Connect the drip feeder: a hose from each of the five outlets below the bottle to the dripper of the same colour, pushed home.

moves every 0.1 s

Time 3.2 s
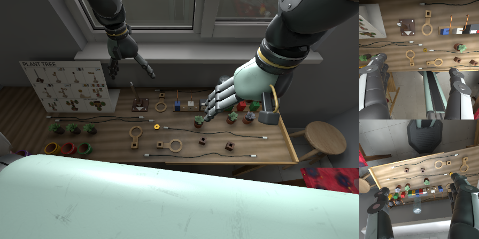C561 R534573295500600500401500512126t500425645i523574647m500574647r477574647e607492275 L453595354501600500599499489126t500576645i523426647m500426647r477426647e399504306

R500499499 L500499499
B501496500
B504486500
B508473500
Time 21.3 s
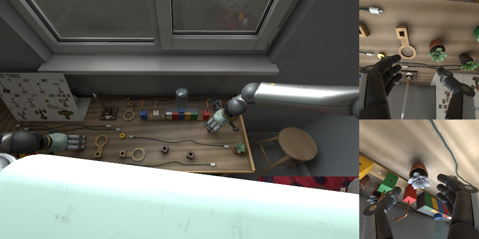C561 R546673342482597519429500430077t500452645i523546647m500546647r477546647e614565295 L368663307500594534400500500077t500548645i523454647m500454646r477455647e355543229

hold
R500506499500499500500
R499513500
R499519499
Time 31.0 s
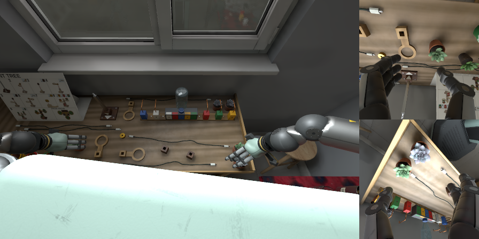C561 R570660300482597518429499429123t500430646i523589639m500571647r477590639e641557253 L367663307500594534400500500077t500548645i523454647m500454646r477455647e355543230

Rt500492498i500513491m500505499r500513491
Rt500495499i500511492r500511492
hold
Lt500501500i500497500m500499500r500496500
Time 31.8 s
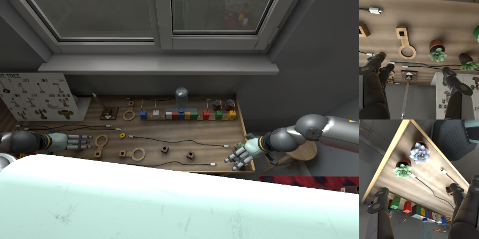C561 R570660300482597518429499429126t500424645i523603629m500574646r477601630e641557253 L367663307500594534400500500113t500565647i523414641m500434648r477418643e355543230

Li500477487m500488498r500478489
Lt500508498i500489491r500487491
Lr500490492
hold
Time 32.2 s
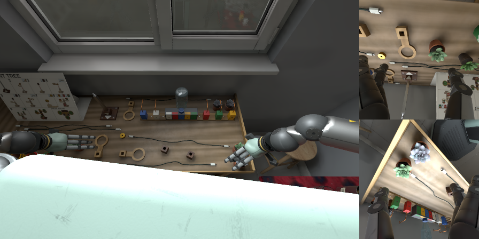C561 R570660300482597518429499429126t500424645i523603629m500574646r477601630e641557253 L367663307500594534400500500126t500573645i523399631m500426646r477402633e355543230

R500501500501503500500t500504500m500496500 L503500498500496500500t500494499m500504500
R499502501501509500500t500507500m500493500 L508501496500490500500t500489500m500508500
R498502502500517500500t500510500m500490500 L513502495501483499500t500488500m500510500r500497497
R498503505500524500500t500511500m500489500 L518503493501476499500t500490500m500511500e499506504
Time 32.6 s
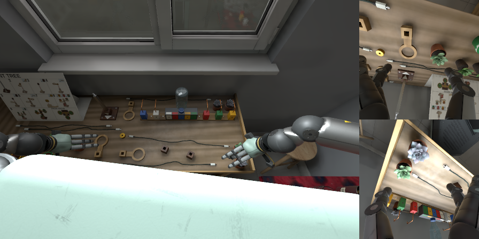C561 R570661302485597521418500443116t500432645i523603629m500565647r477601630e641558255 L371664306495594534402501481112t500564645i523398629m500435647r477400632e355543230

R497504506501527501500t500510500m500489500 L521503492501472499500t500492500m500511500e498509508
R497504506501529501500t500508500m500489500 L521503491501470499500t500493500m500511500e498508515
R498504506501529500500t500506499m500489500 L521504490501470499500t500495500m500511500e496509522
R497504506501530500500t500506499m500488500 L522505491501470499500t500495500m500511500e497511530
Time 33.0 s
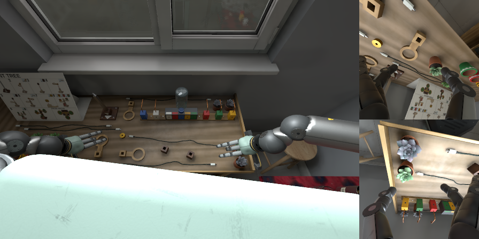C561 R569663305494596526401499484093t500441645i523603629m500552647r477601630e638561262 L380666303481593530420503441091t500557646i523398629m500448647r477401632e354547236

R497504506502529500500t500506500m500488498 L521504492501470500500t500494500m500511498e498514538
R497504506502527500500t500507499m500488493 L520505491501472500500t500493499m500512493
R497504505501527500500t500508500m500489489 L519504491501473500500t500492499m500512489
R498503505501526500500t500509500m500490486 L518504491500473500500t500491498m500511486
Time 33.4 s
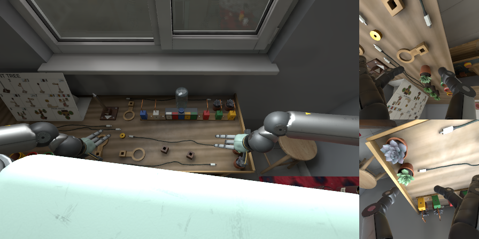C561 R567665307505596528403498525071t500448645i523603629m500537639r477601630e632564274 L389668299471593522450505413069t500550645i523398629m500463639r477401632e354553254

R498503505501525500500t500509497m500490490 L517503492501474500500t500491496m500510490
R498504505501525500500t500510494m500490494 L517504492501474500500t500491493m500510494
R497504504501526500500t500510491m500489498e478505528 L518504491500474501500t500491490m500510498
R497504505501528500500t500510488m500490499e474498532 L516503493500477501500t500491487m500510499
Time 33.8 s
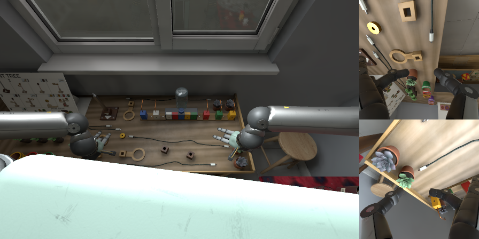C561 R567667309515596524419498559047t500460639i523603629m500525631r477601630e624567284 L396670296464593511485507401046t500539637i523398629m500475631r477401632e360560277

R497504506501529500500t500510488m500495499e470488536 L512502494501481501500t500490490m500505500
R497504505501529500500t500510492m500495500e468481536 L507501495500488501500t500491494m500505500
R497503505501530499500t500508496e470489529 Lt500492498
R497503505501530499500t500507499e471492524 Lt500494500
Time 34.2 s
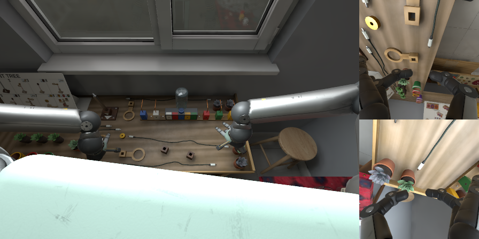C561 R566670312525595516453497588030t500471628i523603629m500519631r477601630e611562298 L399670294462592507500507400030t500528629i523398629m500481631r477401632e366563287

R498504505501530499500t500506500e475494519 Lt500494500
R499506505501529499500t500507501e482502512 Lt500494500
R499510505501529500500t500505500e486508507
R499521503501524500500t500504500e488516504 Lt500496500
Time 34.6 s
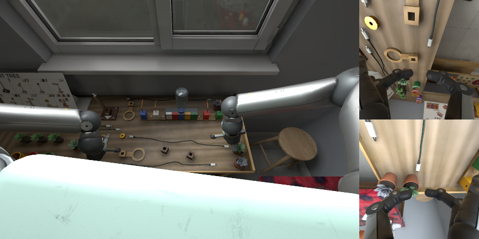C561 R565672314530595507490496599024t500477629i523603629m500519631r477601630e602562304 L399670294462592506500507400024t500523629i523398629m500481631r477401632e366563287

R499534501500515500500t500500499m500497499r500501499 Lt500500499i500500501m500503499r500497497
R500536499500507500500t500499500m500500499 Lt500501500m500501500
R500530499t500501500m500501500r500502498 Lt500498500
R501517499t500502500m500501500e497516496 Lm500499500r500497498
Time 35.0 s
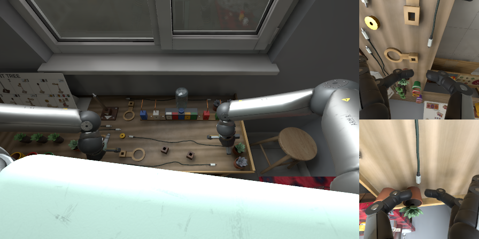C561 R565687315531595502504496600023t500478629i523603629m500518630r477601631e598572304 L399670294462592506500507400022t500522629i523398629m500482631r477402633e366563287

R501507499e501509496
Li500500499r500496496
R501499499
Li500499499
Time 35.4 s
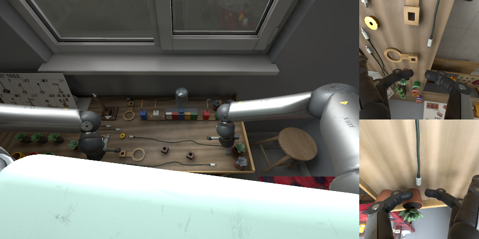C561 R565689315531595503504496600021t500479629i523603629m500518630r477601631e598575303 L399670294462592506500507400021t500520629i523399629m500482630r477398630e366563287

R502503499500501500500 Lr500499499
R502509499500504500500
R502513499500505500500
R502515499501504500500
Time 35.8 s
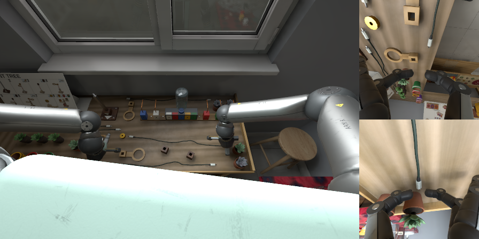C561 R565692315531595501508496600021t500479629i523603629m500518630r477601631e598577302 L399670294462592506500507400021t500520629i523397629m500482630r477398629e366563287

R502515499501503500500
R502512499
R500509499
R500507498
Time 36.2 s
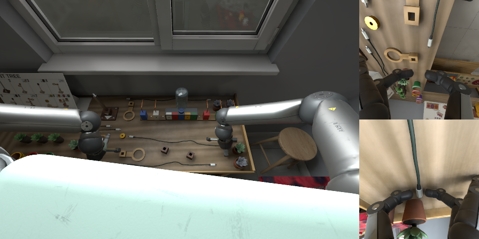C561 R566698315531595501511495599021t500479629i523603629m500518630r477601631e596581302 L399670294462592506500507400021t500520629i523397629m500482630r477397629e366563287

hold
R501501500i500500499
Rt500500501
R501501500i500499500
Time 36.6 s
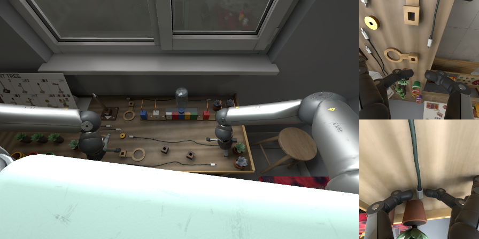C561 R566698315531595501511495599021t500480628i523603628m500518630r477601631e596581302 L399670294462592506500507400021t500520629i523397629m500482630r477397629e366563287

Ri500501500
R501502500i500502499
R501503500i500499501r500502498
Rt500503501m500496500
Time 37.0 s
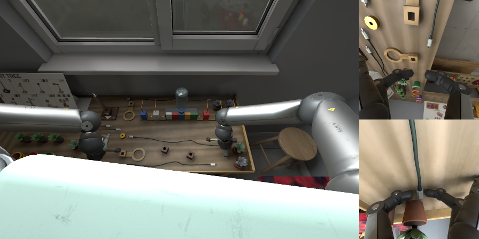C561 R566698315531595501511496599020t500480628i523604627m500518630r477601631e596581302 L399670295462592506500507400021t500520629i523397629m500482630r477397629e366563287

Rt500504501
R501503500m500496500
Rm500496500
R501504500t500503501m500496500
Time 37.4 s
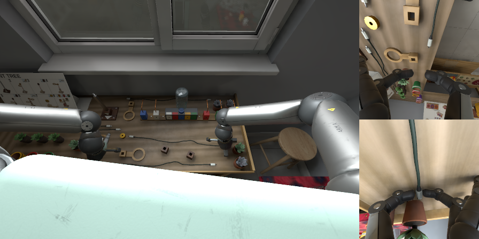C561 R566699315531595501511496599013t500483628i523604627m500514630r477601631e596581302 L399670295462592506500507400021t500520629i523397629m500482630r477397629e366563287

Rm500496500
Rm500496501
Rt500503502m500501501
Rt500503499i500498502m500493496r500501499
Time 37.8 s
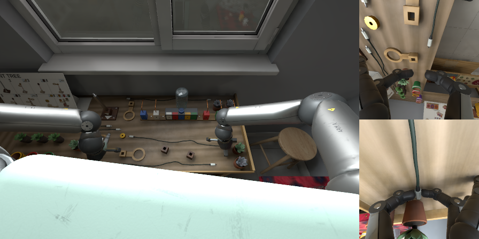C561 R566699315531595501511496599009t500484628i523604627m500512630r477601631e596581302 L399671295462592506500507400021t500520629i523397629m500482630r477397629e366563287

Rt500510494i500496504m500482488r500498501
Rt500516490i500494505m500473479r500495504
Rt500516490r500494505
Rt500518490i500494505m500474480r500495504
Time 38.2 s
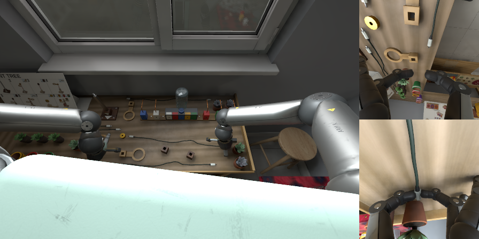C561 R566699315531595502511495599006t500485626i523603628m500509628r477593637e597581302 L399670295462592506500507400021t500520629i523397629m500482630r477397629e366563287

Ri500494505r500496503
hold
Rt500517490r500497502
R501499499500500500500
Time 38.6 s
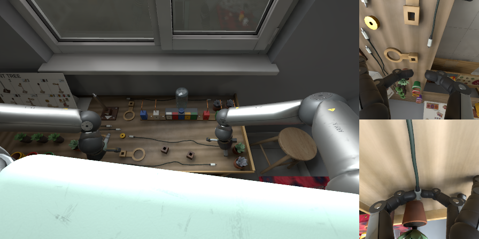C561 R566699315531595502511495599006t500486627i523603628m500509629r477589640e597581302 L399670295462592506500507400021t500520629i523397629m500482630r477397629e366563287

R501491500
R501480500499500500500i500494505m500473479
R501466500499499500500t500515491i500494505m500475482r500498501
R503455500500498500500t500512493i500494505m500480486r500497502
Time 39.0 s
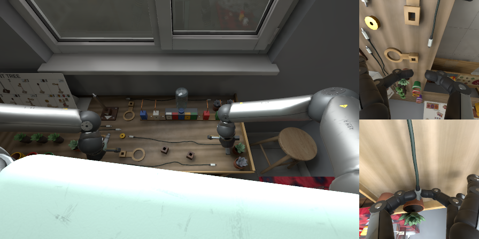C561 R566688315531595502510495599005t500486627i523596634m500509630r477588641e599577301 L399670294462592506500507400021t500520629i523397629m500482630r477397629e366563287

R505452501502493500500t500508496i500493505m500485491r500496503e516469501
R508454502504488500500t500509495i500493504m500483490e517464500
R510464502505485500500t500512493i500493504m500481487r500501499e517468497
R511474502505483501500t500514491i500493504m500478484e520475491
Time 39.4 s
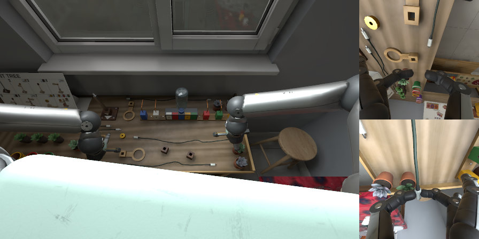C561 R568672316529595511495490599006t500486628i523588639m500509630r477584643e607563301 L399670294462592506500507400021t500520629i523397629m500482630r477397629e366563287

R511482502505482502500t500512492i500493504m500480486
R510486502505483502500t500510494i500493504m500484489
R510490501505483502500t500511493i500493503m500482488
R510492501504483503500t500509494i500494503m500485490
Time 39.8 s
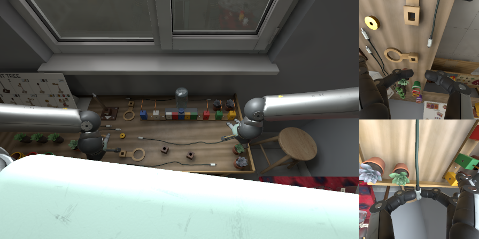C561 R573665318521594527466481592006t500486628i523580644m500509630r477583644e618557293 L399670294462592506500507400021t500520629i523397629m500482630r477397629e366563287

R511493502504483503500t500509495
R510494502504483504500t500511493m500482488r500505497
R510496503504483504500t500513492m500479485
R510498503504483504500t500515490m500477482e529504451
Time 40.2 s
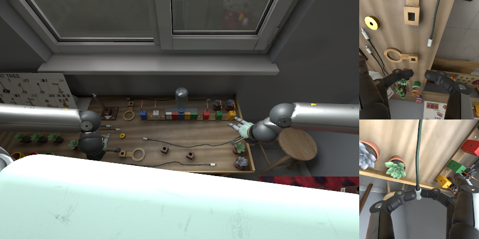C561 R577662320508593536445474580006t500486628i523577645m500509630r477586642e631555276 L399670294462592506500507400021t500520629i523397629m500482630r477397629e366563287

R510501504504483505500t500516489i500501500m500474480e524508449 L500500499
R511504506504483505500t500517488m500473478
R510509509503482505500
R509515511503482505500t500519487m500472477
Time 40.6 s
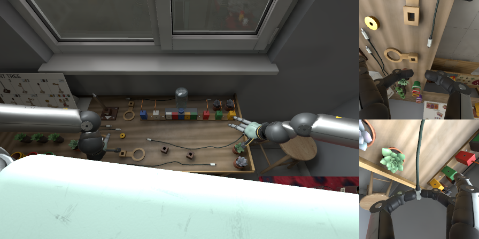C561 R580665324491591541429466562005t500486628i523578645m500509630r477588641e639557259 L399670295462592506500507400021t500520629i523397629m500482630r477397629e366563287

R508519513503483506500
R506521514502483506500
R503519514502483506500
R499515514502483506500
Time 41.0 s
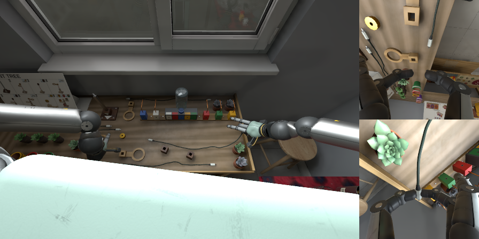C561 R582673330476588540420459543005t500487628i523578645m500510630r477588641e639560258 L399670294462592506500507400021t500520629i523397629m500482630r477397629e366563287

R497512513501483506500e494511512
R495510514501483506500t500517489i500499500m500473480
R495510513501483506500t500513491i500497501m500478485r500499500
R495510514500483506500t500510494i500496501m500483490r500498501
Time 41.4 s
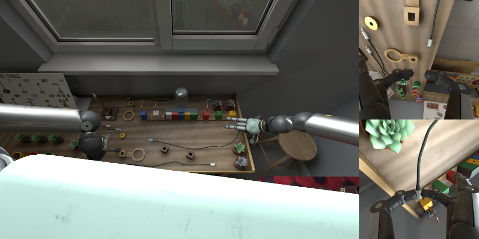C561 R580678337457585532415450518005t500486628i523576646m500510630r477586642e637564263 L399670294462592506500507400021t500520629i523397629m500482630r477397629e366563287

R495515516500483506500t500509495m500485491r500499500
R495521519500484505500i500499500r500503498
R496521520500489504500i500502499
R498515521500495502500
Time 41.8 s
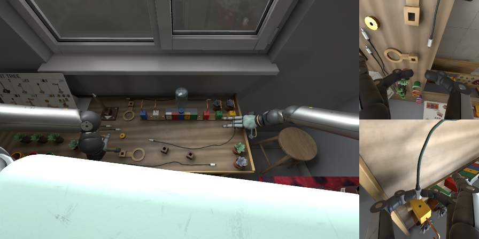C561 R578687345446581522417444501006t500486628i523575646m500510631r477583643e629570275 L399670294462592506500507400021t500520629i523397629m500482630r477397629e366563287

R500507514
R500501505
hold
hold
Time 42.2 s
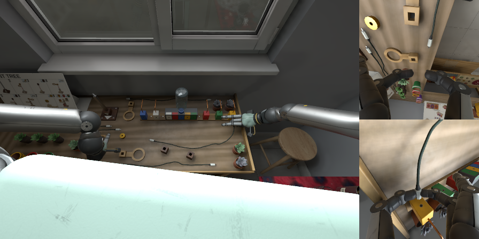C561 R578688348446581522417445500006t500486628i523576645m500510631r477584643e626572279 L399670294462592506500507400021t500520629i523397629m500482630r477397629e366563287

R500499500
hold
hold
R500498503
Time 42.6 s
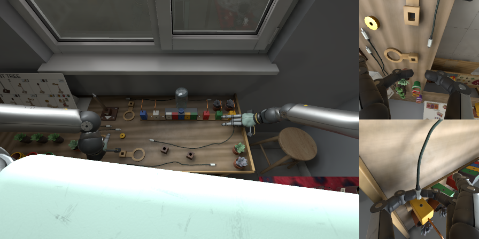C561 R578688348446581522417445500006t500486628i523576645m500510631r477584643e626572279 L399670294462592506500507400021t500520629i523397629m500482630r477397629e366563287

R499498506501499500500
R499497507501498500500
R500498507501499500500
R500498507
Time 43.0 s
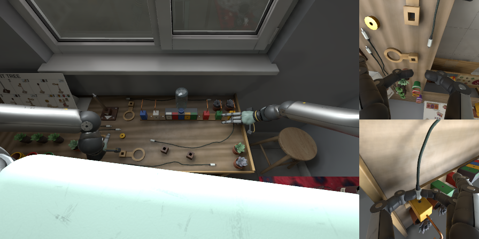C561 R578687352446581522417445498006t500486628i523576645m500510631r477584643e624573281 L399670294462592506500507400021t500520629i523397629m500482630r477397629e366563287

R500499506
R500499505
R500499503
R501498503
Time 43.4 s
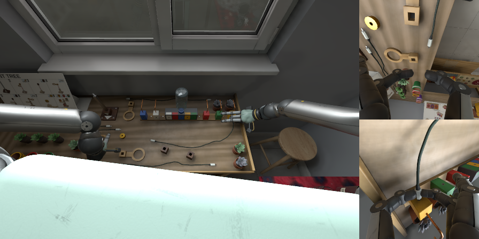C561 R578687354446581522417445498006t500486628i523576645m500510631r477584643e623573282 L399670294462592506500507400021t500520629i523397629m500482630r477397629e366563287

R501498503t500510494i500502500r500504497
Rt500512492m500482488
Rt500514491m500479486
Rt500515489m500476483
Rt500517488m500474480
R501498502t500519486m500471477
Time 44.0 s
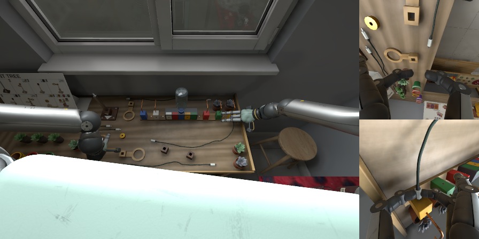C561 R578687354446581522417445499006t500486628i523578645m500510631r477583643e623573283 L399670294462592506500507400021t500520629i523397629m500482630r477397629e366563287

R501498504
R501498506
R501498507m500470476
R501497508
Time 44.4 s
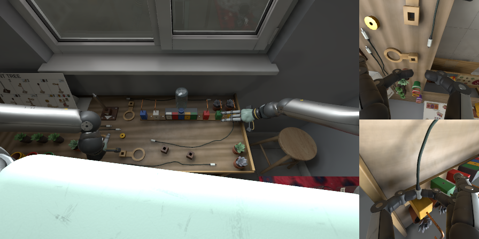C561 R578687355446581521417445499005t500487628i523578645m500510631r477583643e622573284 L399670295462592506500507400021t500520629i523397629m500482630r477397629e366563287

R501497509
R501497510
hold
hold
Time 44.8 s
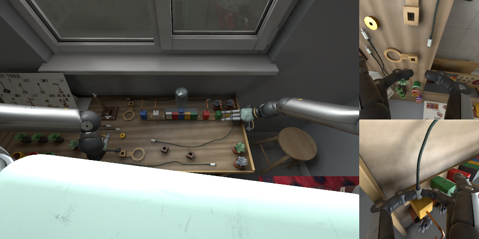C561 R578687357446581521417445499005t500487628i523578645m500510631r477583643e621574285 L399670295462592506500507400021t500520629i523397629m500482630r477397629e366563288

hold
hold
hold
R501498503
R500499501
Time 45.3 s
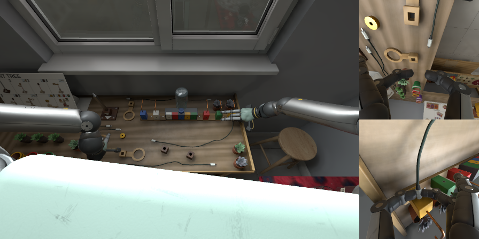C561 R578687356446581522417445499005t500487628i523578645m500510631r477583643e621574284 L399670295462592506500507400021t500520629i523397629m500482630r477397629e366563287

R500499499
R500500498
hold
Rt500517488m500472479
Ri500499500m500473479r500505497
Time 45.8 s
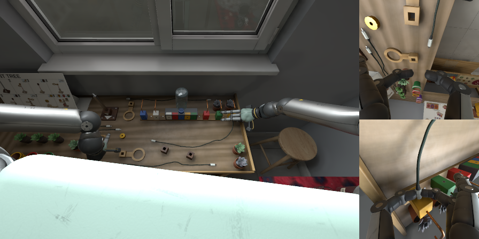C561 R578687356446581522417445498005t500487628i523578645m500510631r477583643e622574283 L399670294462592506500507400021t500520629i523397629m500482630r477397629e366563287

Rt500514491i500498501m500477485r500503498
Rt500509494m500484491r500502499
Rt500503498i500501500m500494497r500499500
Rt500499500m500499500r500499500
Rm500501500
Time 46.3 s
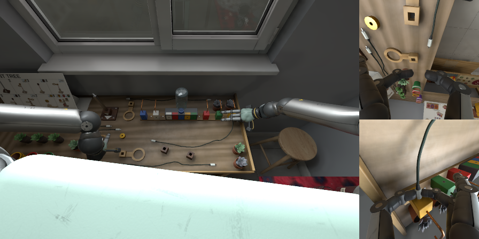C561 R578687356446581522417445498007t500486628i523578646m500511631r477583643e622574283 L399670294462592506500507400021t500520629i523397629m500482630r477397629e366563287

Rt500499500
Rt500499500r500502499
Rt500497500i500504498m500503500r500504498
Rt500493500i500511494m500507499r500509495
Rt500491501i500517490m500509499r500512492
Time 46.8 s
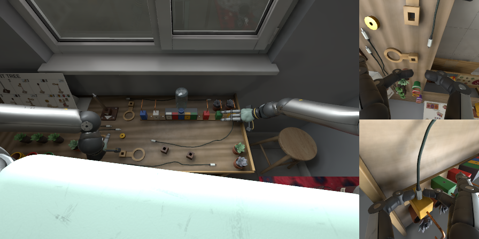C561 R578687356446581522417445498013t500483628i523581644m500514631r477587641e622574283 L399670294462592506500507400021t500520629i523397629m500482630r477397629e366563287

Rt500495500i500516489m500506499r500513491
Rt500499500i500513490m500502500r500510492
Ri500508493r500505496
R500497498i500509493r500504497 L500501499
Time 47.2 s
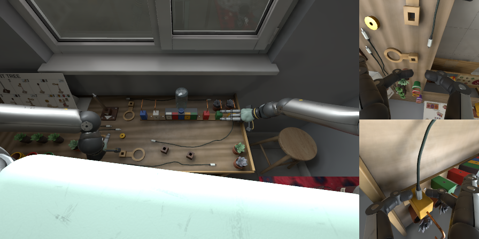C561 R578687356446581522417445498023t500479628i523596635m500519631r477598633e622574283 L399670294462592506500507400021t500520629i523397629m500482630r477397629e366563287

R504490492m500499500r500504496 L502508497
R510481484r500504496e515483488 L503518494
R515471476502502498500i500502498e525474476 L504527492
R519465471504505496500r500502498 L505531492500500499500
